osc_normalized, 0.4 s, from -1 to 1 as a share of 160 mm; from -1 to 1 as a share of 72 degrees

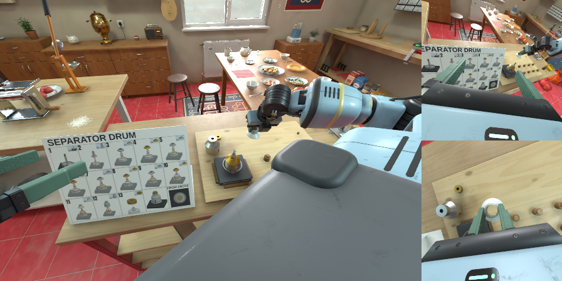R 415 -508 160, 39 -25 -89, -55 -84 0, 29. L 415 55 376, 49 -79 -38, -82 -57 12, 110. Base. Head -38 44. Camera 127 -51 584, 57 -44 -69, -62 -79 0

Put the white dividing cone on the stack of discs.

[-0.096, 0.527, 0.143, -0.001, 0.002, 0.018, 0.65, 0.000, 0.000, 0.000, 0.000, 0.000, 0.000, -1.00, 0.000, 0.000, 0.000, 0.000, 0.000]
